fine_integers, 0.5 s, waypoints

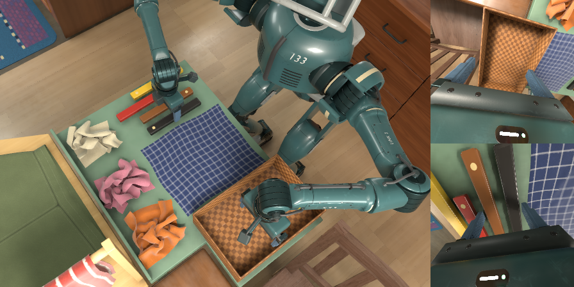R 408 -156 28, 1 0 -100, 1 100 0, 80. L 460 328 205, 0 0 -100, 0 -100 0, 110. Base. Camera 734 437 1212, -28 -31 -91, -79 61 4
40832,-15611,2808,159,31337,35,7975,46012,32824,20480,31409,15,-9,11000,0,0,0

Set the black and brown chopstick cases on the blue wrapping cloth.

40546,-15561,1612,26,31338,93,7975,46011,32818,20477,31411,11,-11,11000,-2,-2,0
